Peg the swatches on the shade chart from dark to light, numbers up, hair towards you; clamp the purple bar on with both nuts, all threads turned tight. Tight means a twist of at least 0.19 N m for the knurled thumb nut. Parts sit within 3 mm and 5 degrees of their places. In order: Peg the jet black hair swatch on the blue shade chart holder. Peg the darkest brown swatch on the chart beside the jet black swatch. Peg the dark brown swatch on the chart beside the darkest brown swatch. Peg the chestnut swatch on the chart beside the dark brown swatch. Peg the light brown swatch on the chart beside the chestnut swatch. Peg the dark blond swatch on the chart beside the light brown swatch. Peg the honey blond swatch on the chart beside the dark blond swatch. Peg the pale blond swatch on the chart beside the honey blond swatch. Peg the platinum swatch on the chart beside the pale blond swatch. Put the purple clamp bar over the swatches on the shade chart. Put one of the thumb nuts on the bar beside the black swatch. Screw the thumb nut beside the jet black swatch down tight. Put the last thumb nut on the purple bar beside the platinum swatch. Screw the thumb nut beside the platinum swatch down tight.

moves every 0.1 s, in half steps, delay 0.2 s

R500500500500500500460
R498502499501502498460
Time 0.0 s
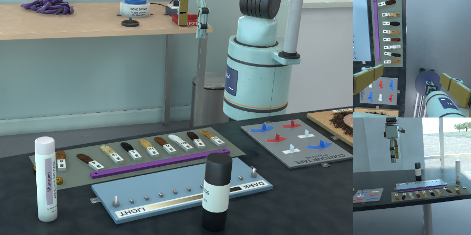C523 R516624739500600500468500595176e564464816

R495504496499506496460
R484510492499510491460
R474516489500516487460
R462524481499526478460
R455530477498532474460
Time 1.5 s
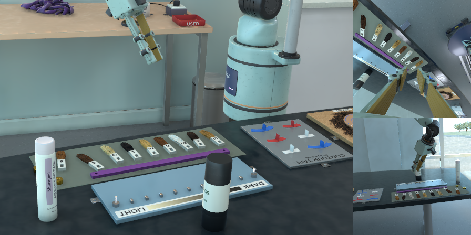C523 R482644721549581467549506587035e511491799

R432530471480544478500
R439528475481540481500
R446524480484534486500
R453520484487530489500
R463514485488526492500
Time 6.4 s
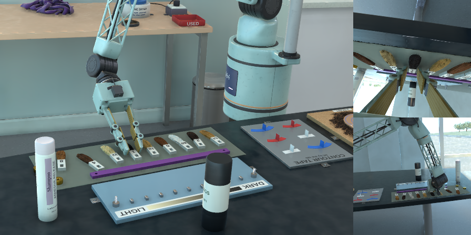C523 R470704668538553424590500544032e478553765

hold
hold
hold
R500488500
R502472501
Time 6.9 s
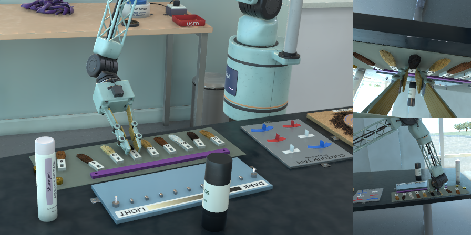C523 R470704668538553424590500544024e478552765

R510450495
R525438487
R556450477
R585474467
R597494461
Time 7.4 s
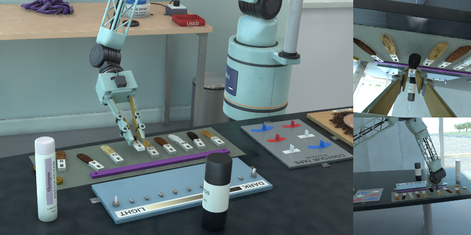C523 R474693667537553424590500544024e482544766

R600496460
R599498462
R602500460
R600500460
R598500459
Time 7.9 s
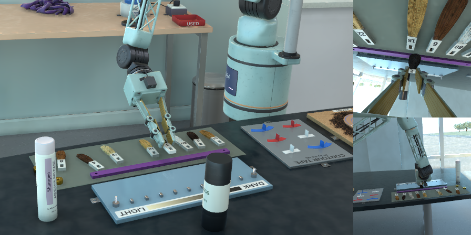C523 R500691657537553424590500544024e497537756

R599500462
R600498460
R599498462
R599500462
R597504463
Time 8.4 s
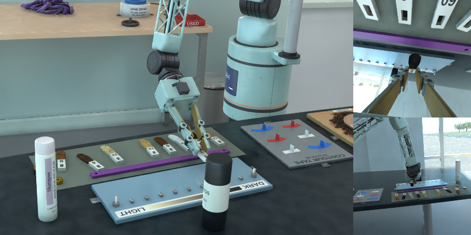C523 R527691646537553424590500544024e515535744

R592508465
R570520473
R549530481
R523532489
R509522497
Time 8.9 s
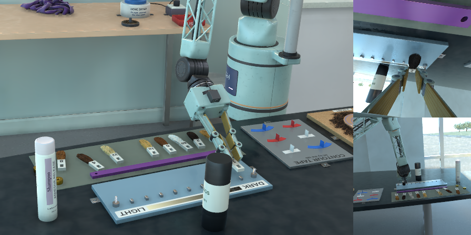C523 R549694637537553424590500544023e532535734

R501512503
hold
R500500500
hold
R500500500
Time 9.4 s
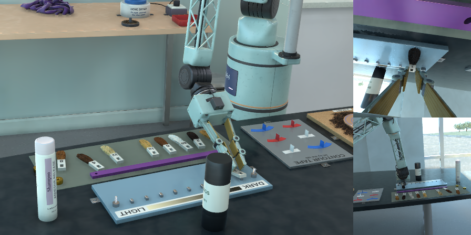C523 R551698636537553424590500544023e533540731

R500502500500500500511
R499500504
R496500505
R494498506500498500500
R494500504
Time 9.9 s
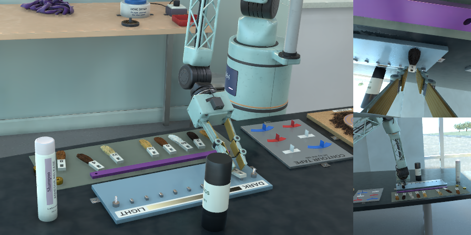C523 R551698637537553424590500544034e533540731

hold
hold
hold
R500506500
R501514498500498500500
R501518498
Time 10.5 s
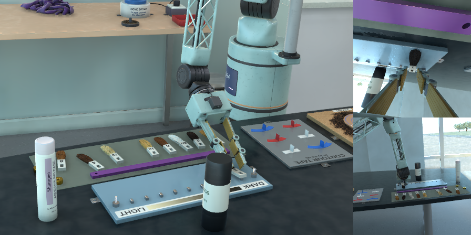C523 R550698637538553424589500545034e532540731

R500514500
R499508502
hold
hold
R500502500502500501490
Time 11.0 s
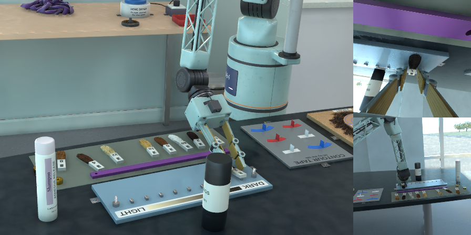C523 R550701637539552424589500546034e531543730

R500502500502500501490
R500502500500500500490
R502502501500500500491
R502502501
hold
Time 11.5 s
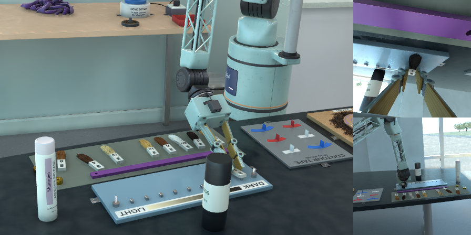C523 R550701637539553424589500546024e531543730

hold
R501494498502500501500
R501486498504502501500
R501484496507502504500
R502490494511500506500
